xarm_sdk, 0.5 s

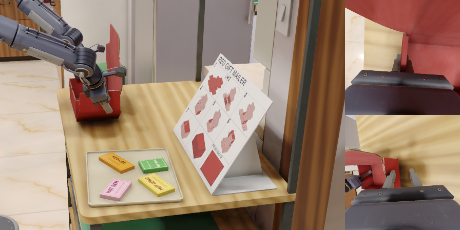R 568 -208 102, 36 47 -80, 2 -87 -50, 39. L 561 109 23, 37 2 -93, 3 -100 -1, 9. Base. Camera 357 -1928 816, 22 89 -40, 97 -23 3
right.set_servo_cartesian([567.6, -208.1, 101.5, -148.1, -18.5, -10.1])
right.set_gripper_position(303)
left.set_servo_cartesian([560.9, 108.7, 23.5, -179.5, -21.9, 1.5])
left.set_gripper_position(69)
base.move(0.0, 0.0, 0.0)

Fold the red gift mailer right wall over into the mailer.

right.set_servo_cartesian([566.1, -127.9, 128.7, -179.1, -21.8, 0.9])
right.set_gripper_position(510)
left.set_servo_cartesian([561.5, 107.2, 23.5, -179.6, -21.8, 1.4])
left.set_gripper_position(0)
